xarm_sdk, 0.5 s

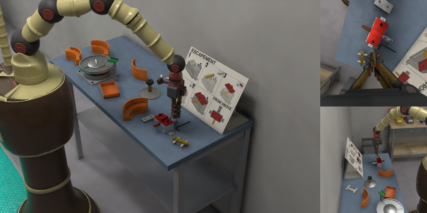R 568 -431 117, -1 1 -100, 83 56 0, 0. Base. Camera -356 -1879 1380, 41 71 -58, 86 -51 -1
arm.set_servo_cartesian([567.9, -430.7, 116.8, -179.9, -0.4, 124.4])
arm.set_gripper_position(0)
base.move(0.0, 0.0, 0.0)

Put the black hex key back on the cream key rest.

arm.set_servo_cartesian([594.2, -415.0, 104.3, -180.0, -0.6, 145.0])
arm.set_gripper_position(155)
base.move(0.0, -0.1, 0.0)
